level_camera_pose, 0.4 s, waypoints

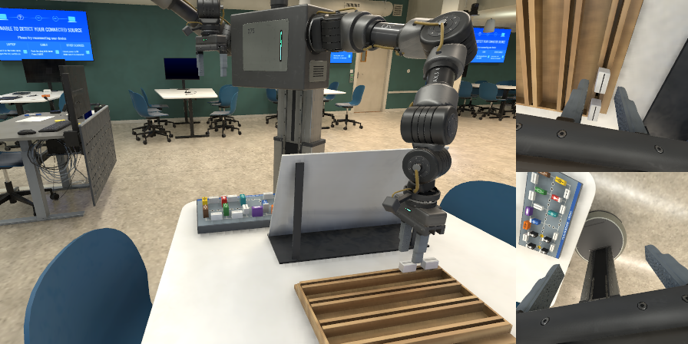R -163 24 1164, 0 100 0, -75 0 66, 110. L 343 397 611, 0 100 0, -20 0 98, 36. Base. Camera 479, 0 32 95, 100 0 0
R459506541500600500425500566110 L586599403500600500480500598036 B500500500

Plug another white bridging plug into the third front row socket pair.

L586607402500600500480500598036
